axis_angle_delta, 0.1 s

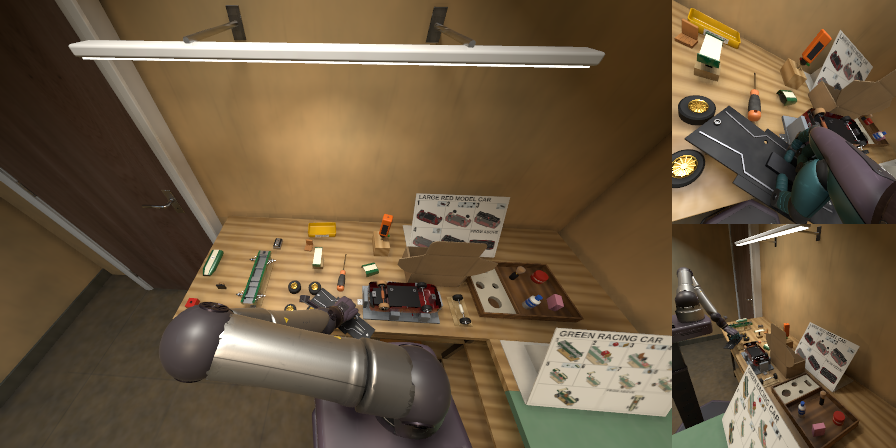R 333 76 79, 0 0 -100, 68 -73 1, 9, tips 18 30 107, 18 63 108, 6 45 63, -10 43 56, -22 42 51. Base. Camera 18 145 925, 67 -10 -73, -15 -99 0

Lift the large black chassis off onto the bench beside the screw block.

position: 1.6 -1.7 -4.3; rotation: -0.01 0.01 -1.00 5.5; gripper: 0.0; thumb: 0.1 1.3 -0.7; index: 0.2 -1.4 -0.7; middle: 0.0 0.0 0.0; ring: 0.0 0.0 0.0; little: 0.0 0.0 0.0
base: 0.0 0.0 0.0
